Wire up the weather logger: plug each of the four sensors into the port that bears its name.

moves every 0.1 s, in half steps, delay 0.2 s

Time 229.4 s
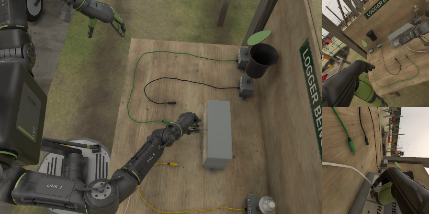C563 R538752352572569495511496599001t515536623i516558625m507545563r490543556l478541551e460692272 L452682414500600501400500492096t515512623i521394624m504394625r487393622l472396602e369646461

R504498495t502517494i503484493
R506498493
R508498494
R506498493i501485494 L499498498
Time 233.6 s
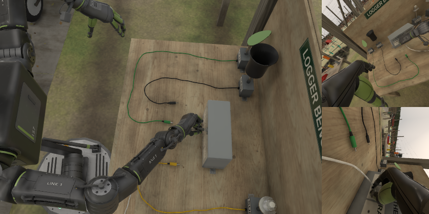C563 R541753352574567498508495600000t516535623i517556625m506544563r490542556l478541551e460692274 L452682414500600501400500492096t515512623i521394624m504394625r487393622l472396602e369646461

R516496486
R517496484
hold
hold
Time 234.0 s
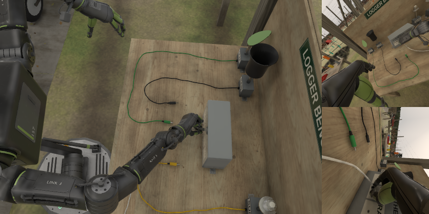C563 R541753352574567498507495600000t516536623i517556625m506545563r490543556l478541551e460691275 L452682414500600501400500492096t515512623i521394624m504394625r487393622l472396602e369646461

R507498491t501516494i502484493
R499498498t499500500i500499500
R496498499t500498500i500502500
R494496498t500496500i500503500
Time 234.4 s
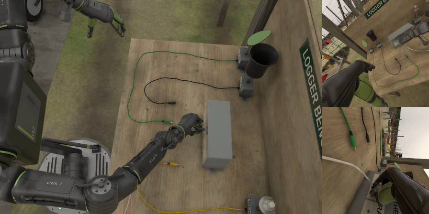C563 R541753351574567497508495600001t516535623i517557625m506545563r490543556l478541551e460692274 L452682414500600501400500492096t515512623i521394624m504394625r487393622l472396602e369646461

R482484499t500495500i499505500m500500502r500499502l500500501
R464472505i499506500m500501504r500496503l500499504
R439476517500502500500m500500505r500499505l500499503e496500478
R420488528499504502500t499499501i499502500m500499508r500499504l501498505e496518484
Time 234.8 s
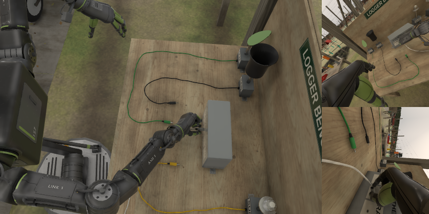C563 R539751352575566497508496600008t516531624i516562625m506545564r490542557l478541552e460693272 L453682414500600501400500492096t515512623i521394624m504394625r487393622l472396602e369646461

R411496538500506500500r499501505l501500503e497532495
R406508541500508500500m500499504l500500503e498540506
R405506544501510498500m500500502r500500503l500500502e500534516
R408514541500510500500m500500502
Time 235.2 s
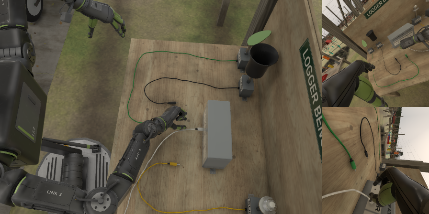C563 R522749358574566494512496599011t515529625i515565625m506544572r490541563l478540557e459696268 L452682414500600501400500492096t515512623i521394624m504394625r487393622l472396602e369646461

R434530530r500500502
R465544515r500499501l501500501
R486542505r500499501
R498532499
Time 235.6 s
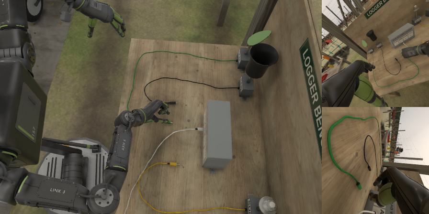C563 R506754366574566490517496598011t515529625i515565625m506544574r490541565l478539559e458704272 L452682414500600501400500492096t515512623i521394624m504394625r487393622l472396602e369646461

R501518498
R499508498
hold
hold
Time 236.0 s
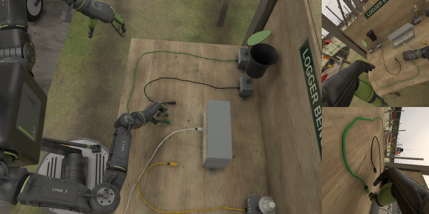C563 R505760366574567490517496598011t515529625i515565625m506544574r490540566l479540559e457709273 L452682414500600501400500492096t515512623i521394624m504394625r487393622l472396602e369646461

hold
R503504497
R505514495500502500500
R503524497
R501526498
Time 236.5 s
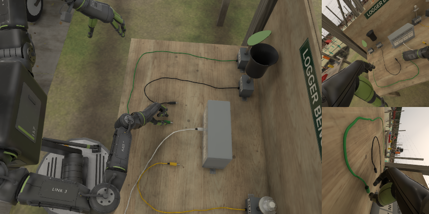C563 R506761366574567490517496598011t515529625i515565625m506544574r490540566l479540559e457710273 L452682414500600501400500492096t515512623i521394624m504394625r487393622l472396602e369646461

R499520498
R499512498
R499510498t502499500
Rt503499500
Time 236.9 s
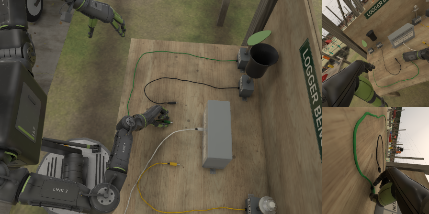C563 R507765366574566489518496598010t513529624i515565625m506544574r490540566l479540559e456713274 L452682414500600501400500492096t515512623i521394624m504394625r487393622l472396602e369646461

Rt504499500
hold
Rt503505500i500496500
hold
R497508495501500502500
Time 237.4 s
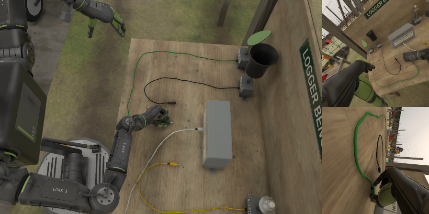C563 R507766366574566489518495598011t513528624i515564625m506544574r490540566l479540559e456714274 L452682414500600501400500492096t515512623i521394624m504394625r487393622l472396602e369646461

Rt502506500i501494500
hold
Rt502506500i501493500
Rt502506500i501491499
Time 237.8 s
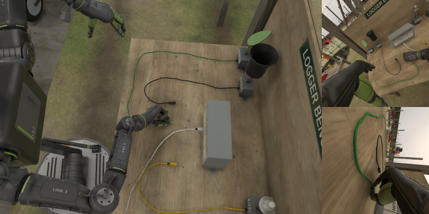C563 R506765366574566490518494598006t513532625i515563626m506544574r490540566l479540559e456714274 L452682414500600501400500492096t515512623i521394624m504394625r487393622l472396602e369646461

Rt502506500i502490499
R500510494499502502500t502502499
Rt502508497i502486496m500500499r500500499l500500499
Rt503516494i503479492m500500497r500500497l500500497
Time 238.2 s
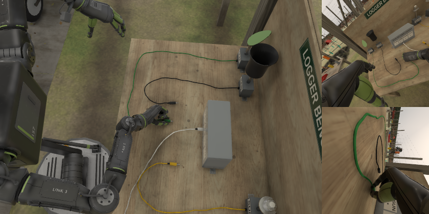C563 R506765366574566491518494598001t513536625i515561627m506544574r490540566l479540559e456714274 L452682414500600501400500492096t515512623i521394624m504394625r487393622l472396602e369646461

R500508494t504521492i505474489
R498506493m500500497r500500497
R494490492m500500497r500500497l501501498e506482500
R489468493495500503500m500500497l501501498
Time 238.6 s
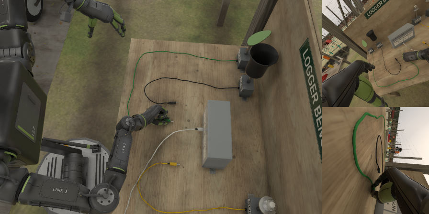C563 R506765366574566491518494598000t514538624i515560627m506544572r490540563l479540557e456714274 L452682414500600501400500492096t515512623i521394624m504394625r487393622l472396602e369646461

R490436497t502518494i504479492m500500497r500500497l501501498
R495418495t501512496i503485495m500500497r500500497l500500498
R513430468500498500500t501511497i502487496m500500497l500500498
R531452438500496500500m500500497r500501498l500500498
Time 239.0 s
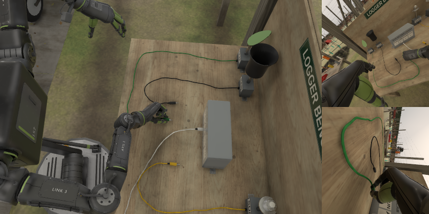C563 R505757366574567489518496598000t514537625i517558627m506544568r490540560l479541554e458708273 L452682414500600501400500492096t515512623i521394624m504394625r487393622l472396602e369646461

R542476416499496502500t501512496i501486495m500500497r500501498l500501498
R545492411501494502500i501487496e482474431
R545500411502494501500i502487496m500501498r500501499e480472436
R545500411500494500500e480472445
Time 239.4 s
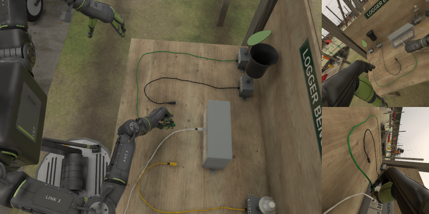C563 R512749352574567491515497599000t514536625i516558627m506544564r490541557l478541552e457700262 L452682414500600501400500492096t515512623i521394624m504394625r487393622l472396602e369646461

R545500413499492502500t501511497r499502499
R546500415499492502500
R546506432500496500500
R544512452
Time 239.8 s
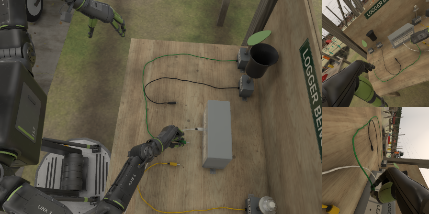C563 R522749334573568495510496599001t514536625i516558627m506545563r490542556l478542551e452694249 L452682414500600501400500492096t515512623i521394624m504394625r487393622l472396602e369646461

R534514474
R524512490
R513508497
R504502499
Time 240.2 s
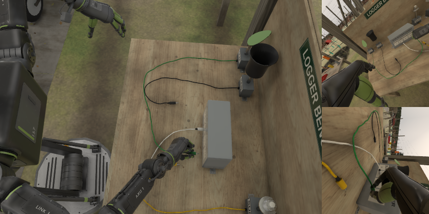C563 R531752325573568496508496600001t514536625i516558627m506545563r490542556l478542551e451690248 L452682414500600501400500492096t515512623i521394624m504394625r487393622l472396602e369646461

hold
hold
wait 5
R502494499501502498500
R506488500499506496500
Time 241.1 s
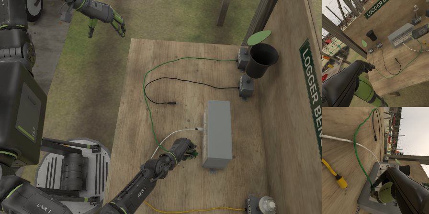C563 R532753325573568496509497600001t514536625i516558627m506545563r490542556l478542551e452690249 L452682414500600501400500492096t515512623i521394624m504394625r487393622l472396602e369646461

R508490500
R508496502
R510498503
R508500502
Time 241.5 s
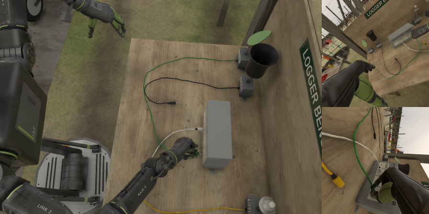C563 R534752325574566494511497599001t514536625i516558627m506545563r490542556l478542551e452691249 L452682414500600501400500492096t515512623i521394624m504394625r487393622l472396602e369646461

R508498500
R507496496
R505496495
Rt501515495i502486495
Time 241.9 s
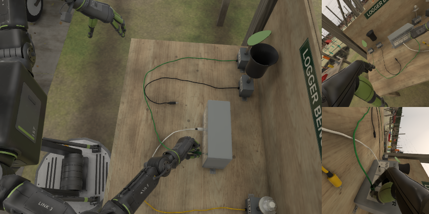C563 R536752326574566494511497599001t515536625i516558627m506545563r490542556l478542551e453690251 L452682414500600501400500492096t515512623i521394624m504394625r487393622l472396602e369646461

Rt501517494i502484494
Rt501519493i503482493
Rt501520492i504480492
Rt502525490i505475489
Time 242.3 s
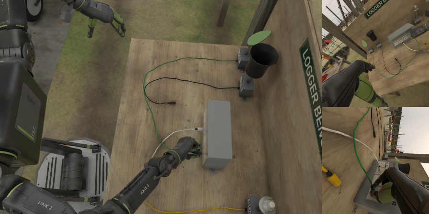C563 R536752326574567494511497599000t515536625i516558627m506545563r490542556l478542551e454690252 L452682414500600501400500492096t515512623i521394624m504394625r487393622l472396602e369646461

R503498497t503532485i505467483
R505498495t503533484i504466482
R508498492i507466482
R512496493
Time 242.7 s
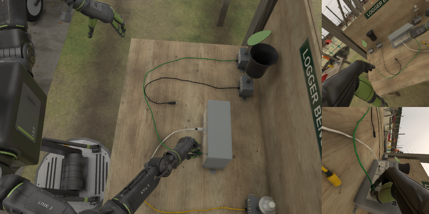C563 R537752326574567494511497599000t515537624i516558626m506545563r490542556l478542551e454690252 L452682414500600501400500492096t515512623i521394624m504394625r487393622l472396602e369646461

R515496492
R513498491
R513498489501502498500
R515498490
